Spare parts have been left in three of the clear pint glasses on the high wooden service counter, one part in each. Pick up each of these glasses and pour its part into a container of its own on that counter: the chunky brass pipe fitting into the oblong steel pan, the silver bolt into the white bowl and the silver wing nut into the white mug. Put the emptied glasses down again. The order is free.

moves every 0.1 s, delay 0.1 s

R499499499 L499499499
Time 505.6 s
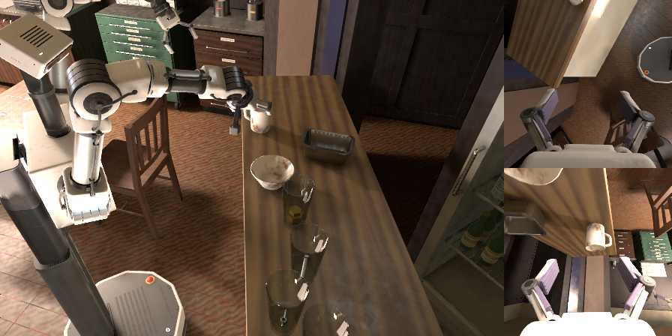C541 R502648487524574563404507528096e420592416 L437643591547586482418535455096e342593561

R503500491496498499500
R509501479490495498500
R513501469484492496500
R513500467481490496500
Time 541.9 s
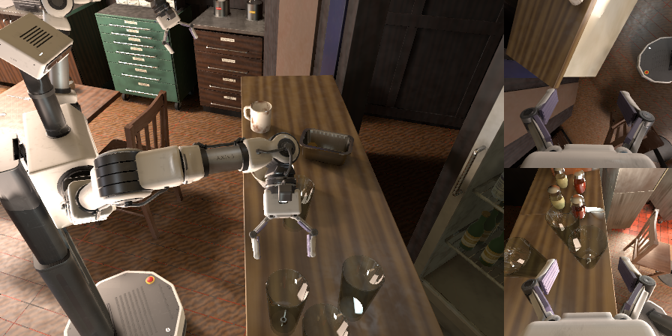C541 R518654357503561421400500496096e440616376 L437643590547586482418535455096e342593561

hold
hold
R498512489
R499525478
R500536469
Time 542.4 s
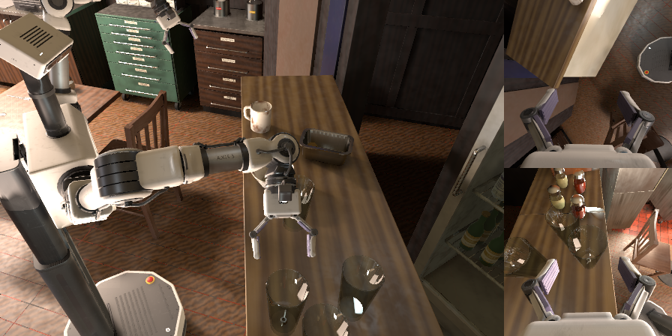C541 R517656356503561421400500496096e441619372 L437643591547586482418535455096e342593561

R500536468
R500530474
R499522482
R498512490
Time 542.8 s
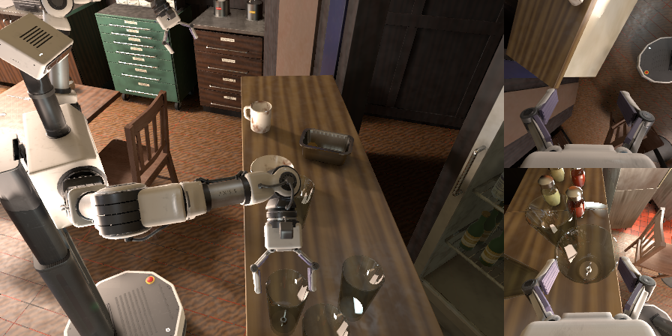C541 R518669344503562421400500496096e441629362 L437643590547586482418535455096e342593561

R498506495
hold
hold
hold
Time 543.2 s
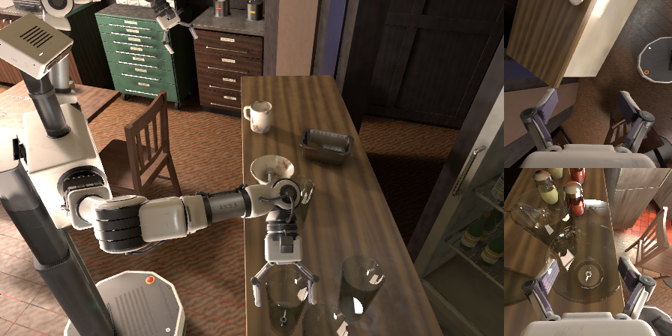C541 R518672343503561421400500496096e441631361 L437643591547586482418535455096e342593562

R498499500500500500460
R498499500500500500460
R497498501500500500460
R497498501500500500460
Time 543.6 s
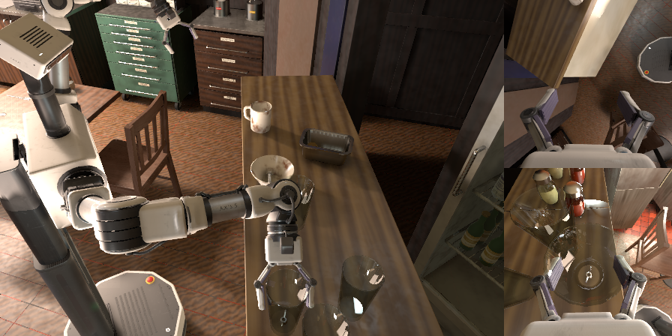C541 R518672342503561421400500496071e441631361 L437643590547586482418535455096e342593561

R497497501500500500490
R498489501500500500490
R497478503500500500490
R495464510500501500500
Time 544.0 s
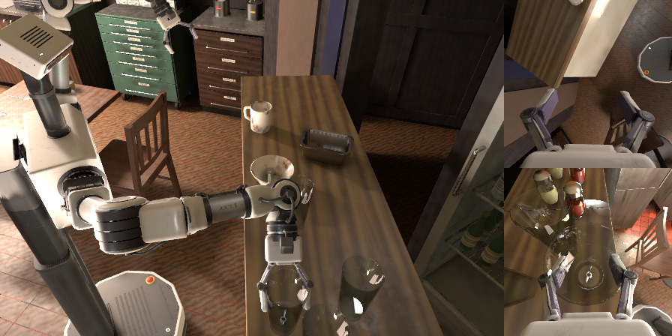C541 R518670342503561421400500496071e441629362 L437643590547586482418535455096e342593562

R491456521500503500500
R489452533500504499500
R488454542500505499500
R489457548
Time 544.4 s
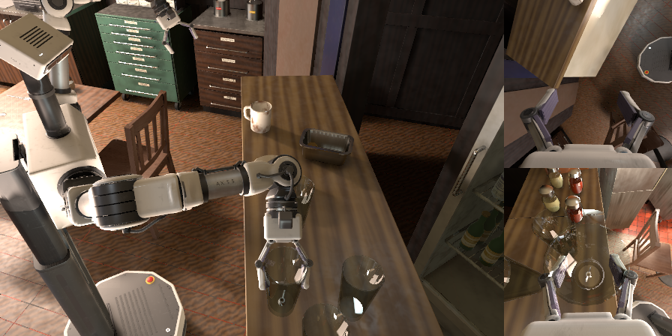C541 R516655350501562421400500499071e439617373 L437643590547586482418535455096e342593562

R490461551
R491464553500497500500
R492467555500494500500
R493470557500490500500
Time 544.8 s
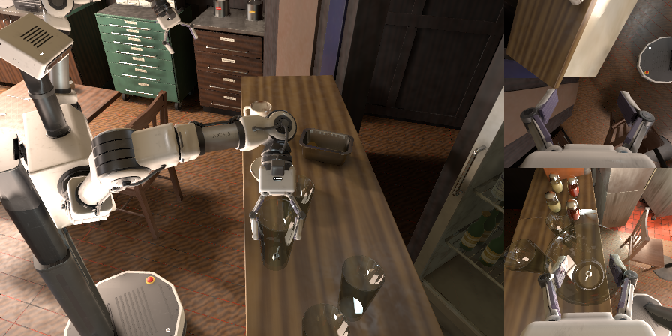C541 R513642369501562421400500499071e437606389 L437643590547586482418535455096e342593561

R494473559500488500500
R495475560500486500500
R496477561500485500500
R497480561500484500500
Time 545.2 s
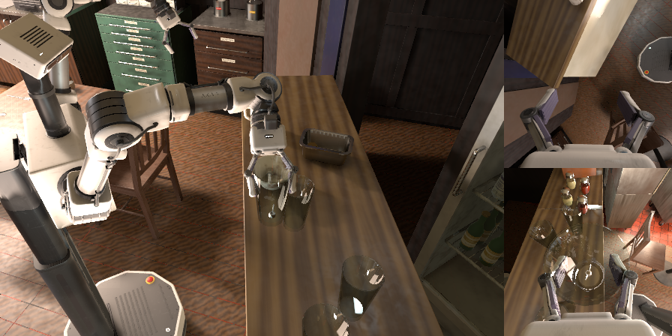C541 R512632391513562422401500484071e430598406 L437643590547586482418535455096e342593561

R498482562500482500500
R499485563500481500500
R500487563500480500500
R501489563501480499500
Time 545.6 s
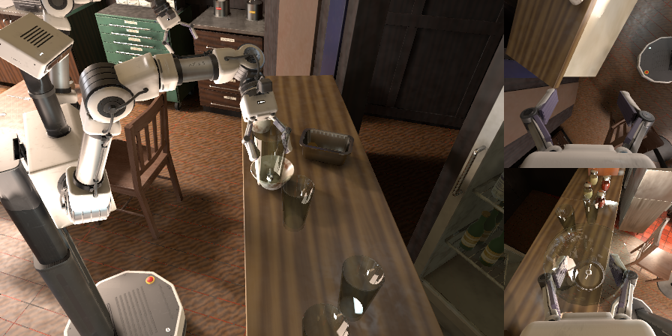C541 R512626415529561427407500463071e423593423 L437643590547586482418535455096e342593561

R501491563502479499500
R502493563502478498500
R502496562503477497500
R502498560503477497500
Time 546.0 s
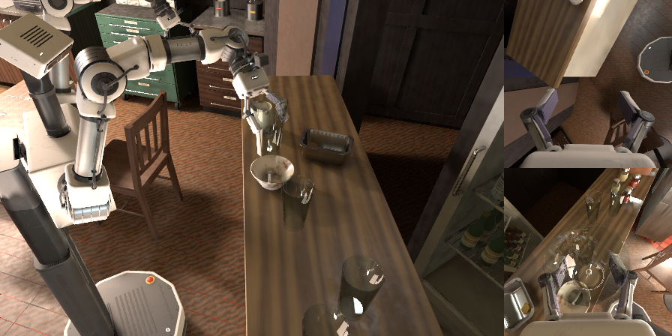C541 R513623438548561438420502440071e415592436 L437643591547586482418535455096e342593561

R501499558504477497500
R501501556505477497500
R501502554506477497500
R501504551507478497500
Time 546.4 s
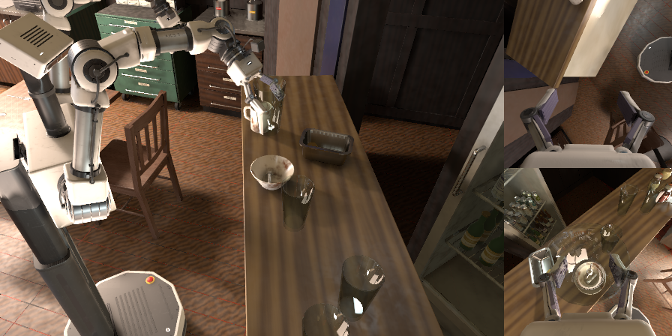C541 R514624460566562457441508420071e408592445 L437643591547586482418535455096e342593561

R500505550507478497500
R499506548508478498500
R498507546508478498500
R497508543509478498500
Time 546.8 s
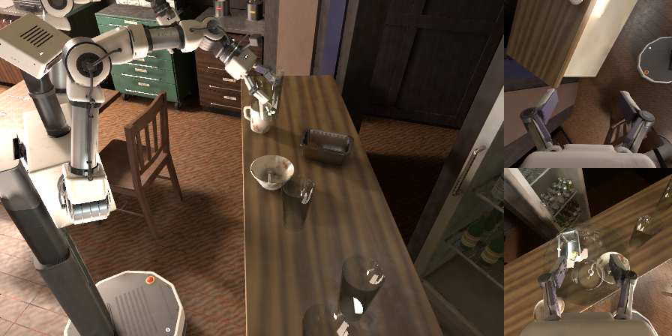C541 R514626479576562482465516408071e404593450 L437643591547586482418535455096e342593561

R496509542509478499500
R495509540509478500500
R495510539510478500500
R494511537511479501500
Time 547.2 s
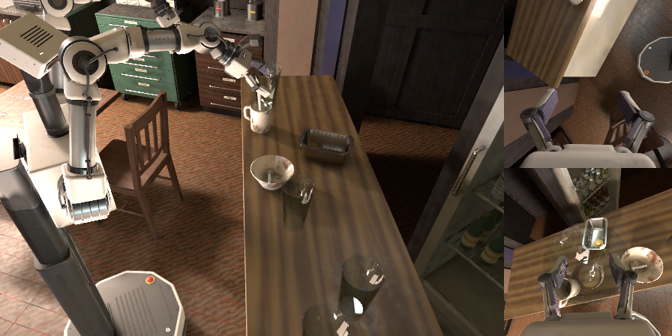C541 R513630496578562509491527404071e402593451 L437643591547586482418535455096e342593561

R493512536511479501500
R491512534511479502500
R490512532511479503500
R489512530512480504500
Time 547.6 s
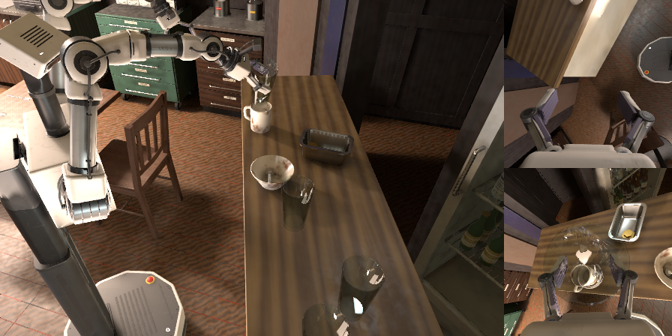C541 R511636510571560537515539409071e403593451 L437643591547586482418535455096e342593561

R488513528512481505500
R487514526512481505500
R486514525512481506500
R485514525512481507500
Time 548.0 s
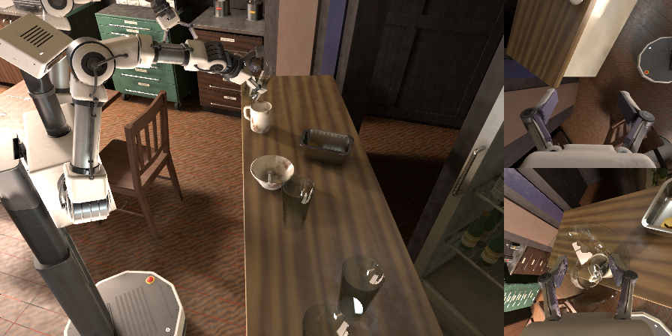C541 R506641522555557561532552421071e408594451 L437643591547586482418535455096e342593561

R484515524512481508500
R483515522512482509500
R482515520512483510500
R480515518512483512500
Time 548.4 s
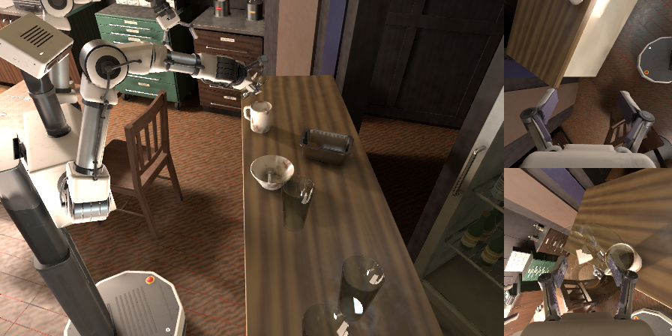C541 R501648531534552579542566438071e416596452 L437643591547586482418535455096e342593561

R479515517512483513500
R479515515511484513500
R480515514511485514500
R481514511510487514500
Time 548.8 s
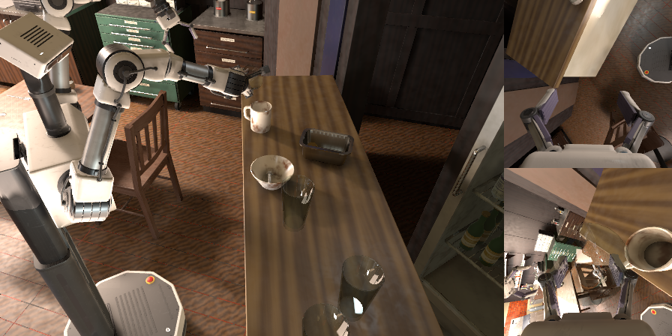C541 R493654539509543590541580457071e424601455 L437643591547586482418535455096e342593561

R483512509509489514500
R487508505507492511500
R491505502505495507500
hold
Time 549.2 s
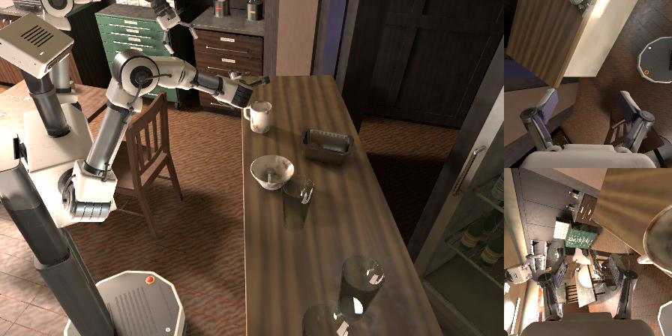C541 R488659543491534594533590470071e430604458 L437643591547586482418535455096e342593561

R498500498501499502500
hold
hold
hold
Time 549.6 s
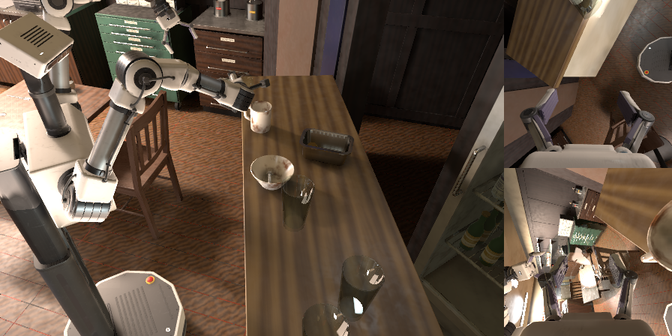C541 R487659543489533594531591472071e431605458 L437643591547586482418535455096e342593561

R499498498
hold
R499497497
R499498496
hold
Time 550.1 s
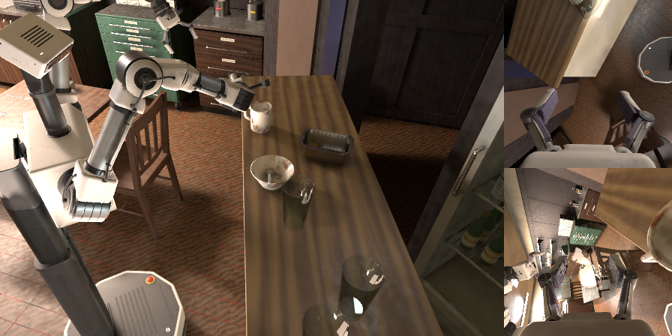C541 R487659543489533594531591472071e431605457 L437643591547586482418535455096e342593561

hold
hold
R503499497504500507500
R506499495508500515500
R510500493511500520500
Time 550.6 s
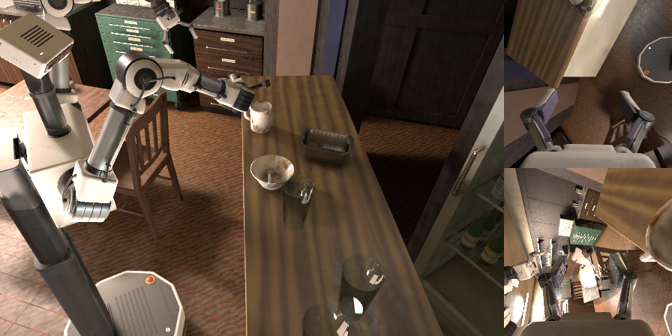C541 R488659542488530595527593474071e434606457 L437643591547586482418535455096e342593561

R510499492511500520500
R509498493511500520500
R507496494510500520500
R506496495509500517500
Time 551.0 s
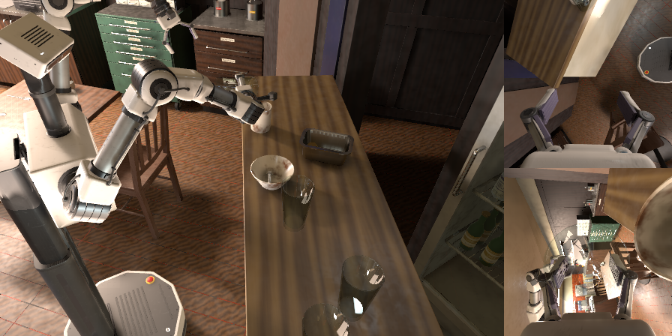C541 R492659540482512598501599488071e442611455 L437643591547586482418535455096e342593561

R504495496507500513500
R504496496506500511500
R503494496506500511500
R503494496506500511500
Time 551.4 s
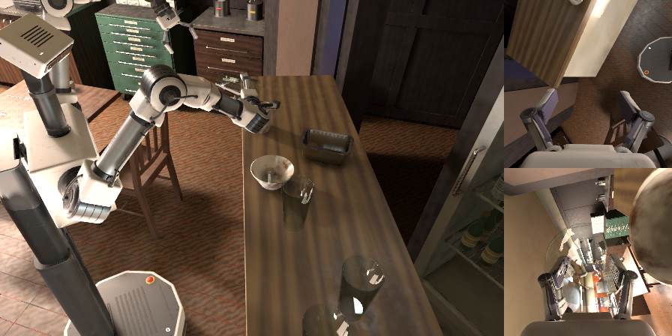C541 R494658539481501598484599496071e446614454 L437643591547586482418535455096e342593561

R504494496506500511500
R504494496506500511500
R504494496506500511500
R504494496506500511500
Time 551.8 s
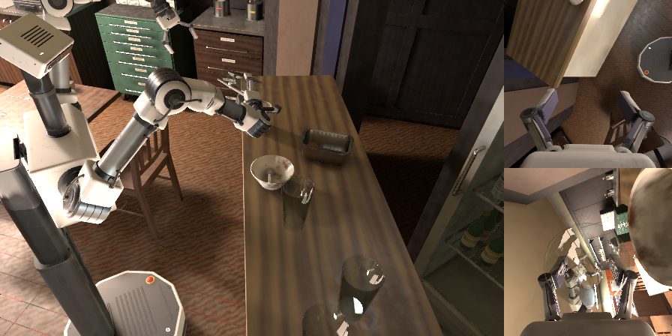C541 R496656538481490598470595504071e448616454 L437643591547586482418535455096e342593561

R504495496506500511500
hold
hold
hold
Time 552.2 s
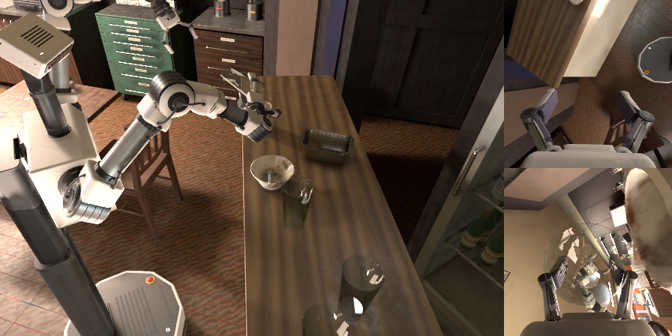C541 R497655537483482597460591509071e450617454 L437643591547586482418535455096e342593561

hold
hold
R499498498500500501500
R500498499500500500500
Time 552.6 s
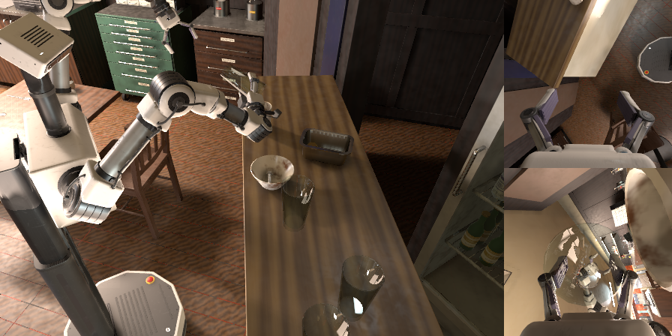C541 R497655537483483597460591509071e450617454 L437643591547586482418535455096e342593561

R508494501497501494500
R516489504494502488500
R522487505491503483500
R523489506490503482500
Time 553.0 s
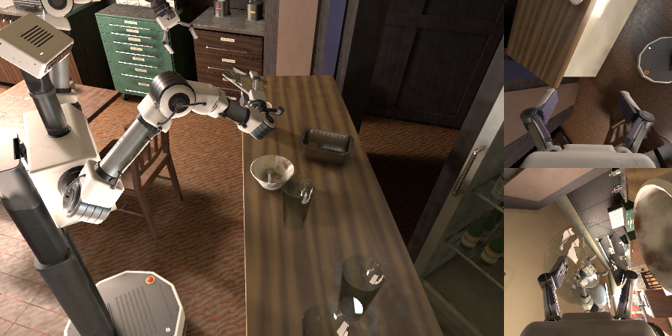C541 R501653538482489598469595505071e451617453 L437643591547586482418535455096e342593561

R522491507489503482500
R521493507489503482500
R521495507489503481500
R520497507489503481500
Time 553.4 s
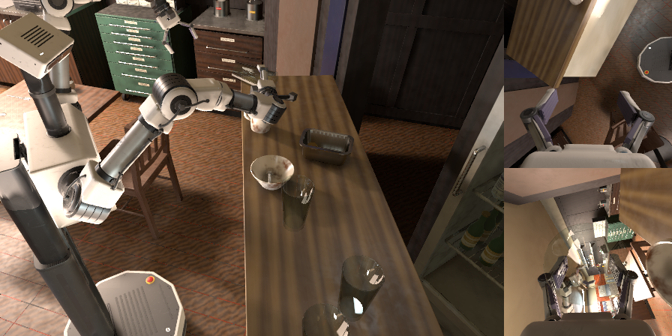C541 R510650541485508599492599491071e452618453 L437643591547586482418535455096e342593561

R520498506489503481500
R519498505489502482500
R519499504489502482500
R518501504489502482500
